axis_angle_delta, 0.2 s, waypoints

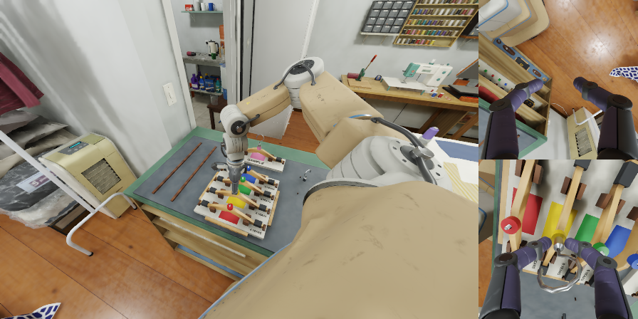R 343 -349 119, 0 0 -100, 59 -80 0, 17, tips 0 -17 145, 0 16 146. L 375 249 228, -1 0 -100, 39 92 0, 41, tips 0 29 146, 0 -29 146. Base. Head -48 43. Camera 72 -63 649, 49 -55 -68, -75 -67 0

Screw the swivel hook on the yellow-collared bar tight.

right position: 0.0 0.0 0.0; rotation: 0.01 0.04 -1.00 0.8; gripper: 1.9; thumb: 0.0 0.0 0.0; index: 0.0 0.2 0.0
left index: 0.0 -0.1 0.0
